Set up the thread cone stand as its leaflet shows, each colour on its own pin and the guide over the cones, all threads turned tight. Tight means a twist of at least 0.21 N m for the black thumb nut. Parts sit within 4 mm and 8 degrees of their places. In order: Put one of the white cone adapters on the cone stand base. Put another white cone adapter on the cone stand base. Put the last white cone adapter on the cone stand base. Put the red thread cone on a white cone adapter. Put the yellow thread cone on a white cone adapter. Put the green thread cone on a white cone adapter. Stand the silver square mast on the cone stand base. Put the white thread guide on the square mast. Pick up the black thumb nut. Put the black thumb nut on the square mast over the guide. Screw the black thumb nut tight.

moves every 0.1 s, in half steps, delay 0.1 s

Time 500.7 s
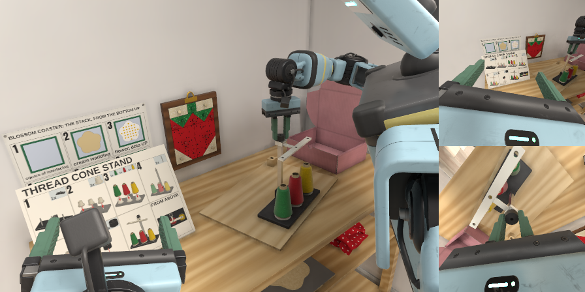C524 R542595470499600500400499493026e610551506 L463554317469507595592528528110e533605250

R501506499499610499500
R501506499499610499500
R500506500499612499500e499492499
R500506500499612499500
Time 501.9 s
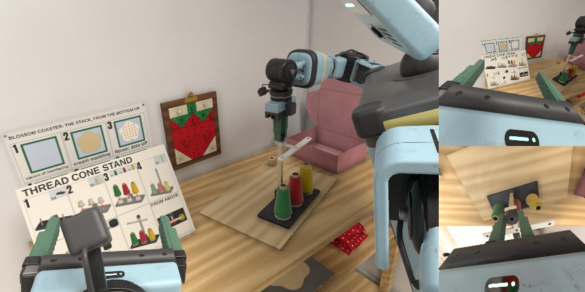C524 R542595470500600501574499567026e610549506 L463554317469507595592528528110e533605250

R500506500497610500500
R499506499497604500500
R499506499499594499500
R499506499499580499500
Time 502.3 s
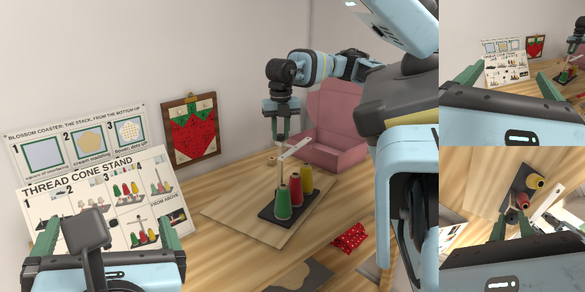C524 R542595470500600501600500495026e610547506 L463554317469507595592528528110e533605250

R501506499499562501500e501496499
R501506499499536501500
hold
hold
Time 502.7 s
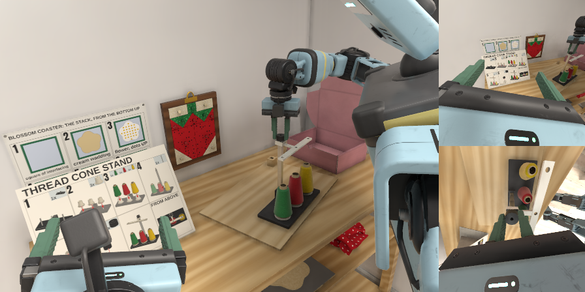C524 R543595470500600501591500459026e610547506 L463554317469507595592528528110e533605250

hold
R500506500497500500518
hold
hold
L500500500
